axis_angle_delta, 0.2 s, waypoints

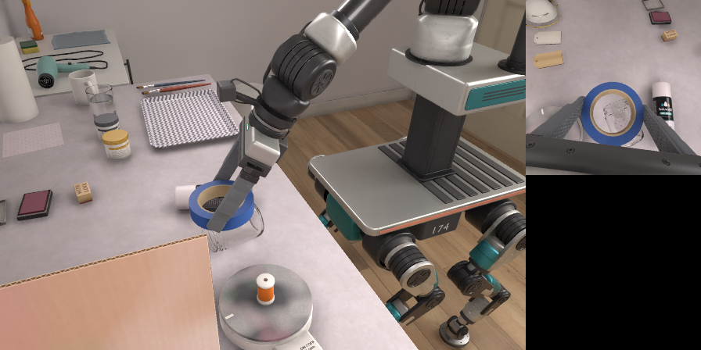R 656 233 885, 47 -17 -87, -33 -94 0, 109. Camera 783 791 1326, -29 -77 -56, -93 36 -1

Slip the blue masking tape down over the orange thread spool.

position: -1.1 7.0 -0.2; rotation: 0.46 -0.49 0.74 0.2; gripper: 9.9
